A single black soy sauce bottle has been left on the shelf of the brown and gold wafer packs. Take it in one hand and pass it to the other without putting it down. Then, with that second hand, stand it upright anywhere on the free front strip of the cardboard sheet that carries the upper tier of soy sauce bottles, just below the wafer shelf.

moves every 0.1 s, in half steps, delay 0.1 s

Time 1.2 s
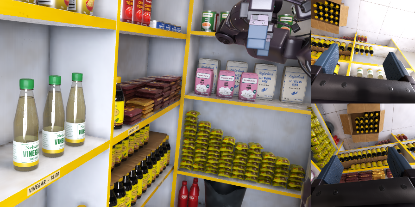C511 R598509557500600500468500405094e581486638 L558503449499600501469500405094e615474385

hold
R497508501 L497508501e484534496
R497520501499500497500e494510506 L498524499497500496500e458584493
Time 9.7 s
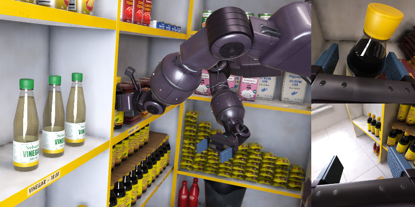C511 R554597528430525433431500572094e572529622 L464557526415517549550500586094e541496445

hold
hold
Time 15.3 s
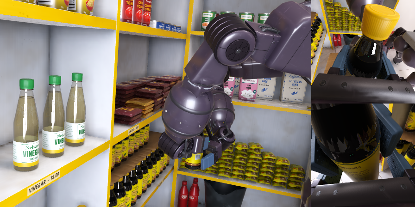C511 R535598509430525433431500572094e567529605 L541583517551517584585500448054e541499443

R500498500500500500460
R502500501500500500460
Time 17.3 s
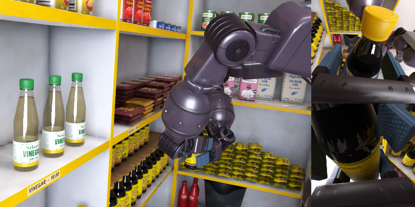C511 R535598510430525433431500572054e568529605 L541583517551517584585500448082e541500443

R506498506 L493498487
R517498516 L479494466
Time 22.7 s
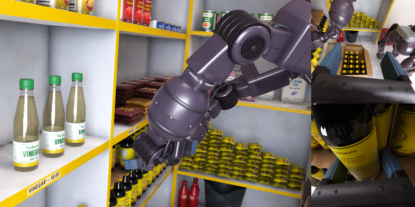C511 R482625565403524504504500600072e577554601 L524578489551517584585500448082e546498433

R574494492e498480554
R585494489e500482547
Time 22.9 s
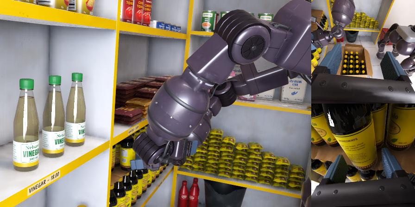C511 R489624565403524504504500600072e576552607 L524578489551517584585500448082e546498433

R592492481e503486540
R593492475e504494534
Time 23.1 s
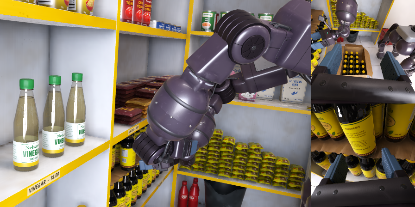C511 R499623563403524504504500600072e577550611 L524578489551517584585500448082e546498433

R588490472e504498522
R578492474e505502516
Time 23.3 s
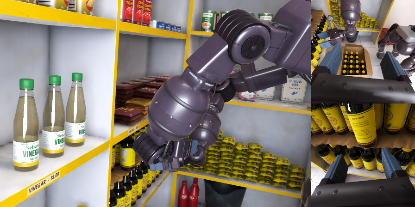C511 R508622560403525504504500600072e577550614 L524578489551517584585500448082e545498433

R555492482e504502509
R527498492
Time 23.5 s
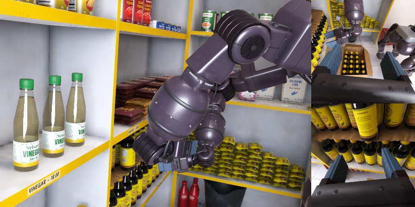C511 R515621558403525504504500600072e578550615 L524578489551517584585500448082e546498433

hold
hold
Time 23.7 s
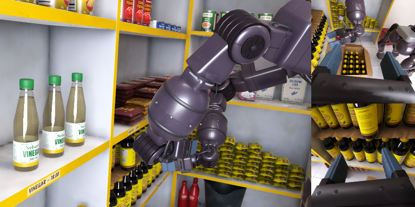C511 R515621558403524504504500600072e578550615 L524578489551517584585500448082e546498433

hold
hold
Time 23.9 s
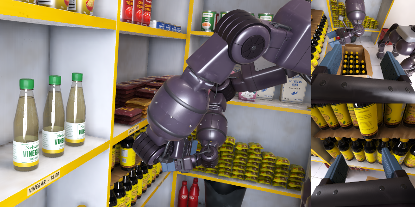C511 R515621558403524504504500600072e578550615 L524578489551517584585500448082e546498433

hold
R500502500
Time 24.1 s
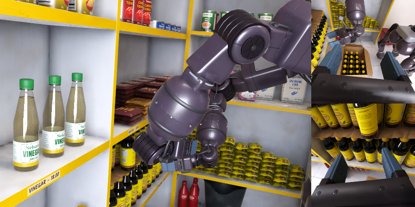C511 R515621558403524504504500600072e578550615 L524578489551517584585500448082e546498433

hold
R500502500
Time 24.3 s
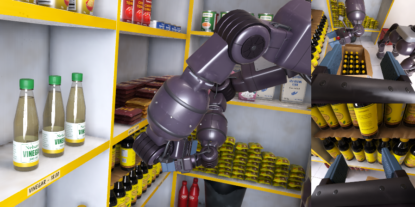C511 R515622558403524504504500600072e578550615 L524578489551517584585500448082e546498433

hold
hold
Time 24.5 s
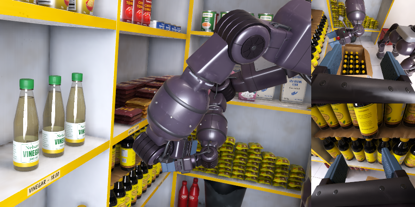C511 R515622558403524504504500600072e578550615 L524578489551517584585500448082e546498433

hold
hold
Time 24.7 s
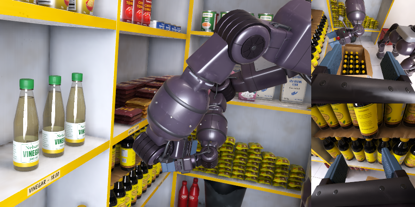C511 R515622558403524504504500600072e578550615 L524578489551517584585500448082e546498433

hold
hold
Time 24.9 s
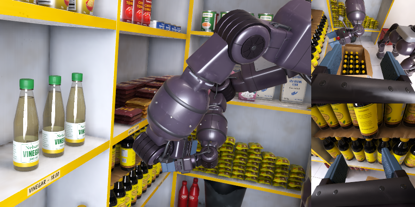C511 R515622558403524504504500600072e578550615 L524578489551517584585500448082e546498433

hold
hold
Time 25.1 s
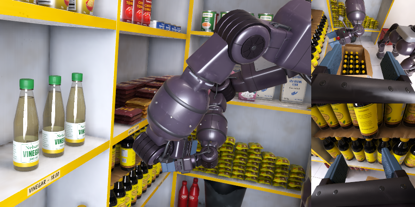C511 R515622558403524504504500600072e578550615 L524578489551517584585500448082e546498433

hold
hold
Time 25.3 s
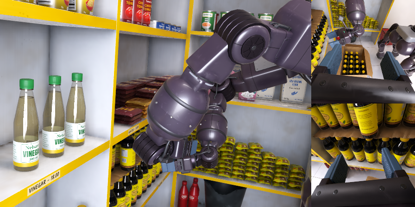C511 R515622558403524504504500600072e578550615 L524578489551517584585500448082e546498433

done
